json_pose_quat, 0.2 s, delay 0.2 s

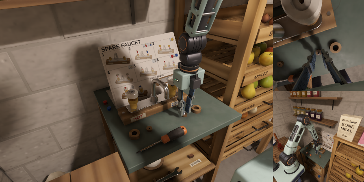R 422 -16 37, 1 0 -100, -6 -100 0, 23. Base. Camera 24 357 474, 78 -32 -54, -43 -90 -8
{"arm": {"position": [0.422, -0.016, 0.037], "rotation": [0.001, -0.999, 0.032, -0.003], "gripper": 0.023}, "base": [0.000, 0.000, 0.000]}

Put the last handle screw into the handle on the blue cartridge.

{"arm": {"position": [0.422, -0.016, 0.036], "rotation": [0.001, -0.999, 0.033, -0.003], "gripper": 0.000}}
